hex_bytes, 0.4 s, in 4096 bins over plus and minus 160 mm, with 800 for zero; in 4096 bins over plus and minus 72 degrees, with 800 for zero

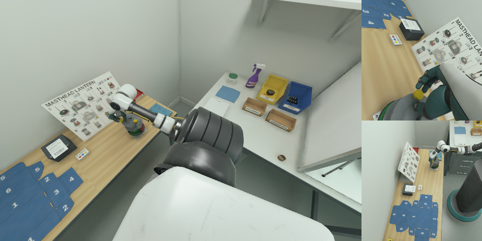R -356 581 427, 1 100 1, -100 1 4, 21, tips 16 28 124, 24 64 125, 6 65 125, -10 42 60, -22 41 54. Base. Head -69 54. Camera 1553, 0 81 59, 100 0 0

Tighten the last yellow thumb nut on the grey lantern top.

80D81D8007FB7FC348C507F37FD8008008008008008008008017F48257FE80581A800800800800800
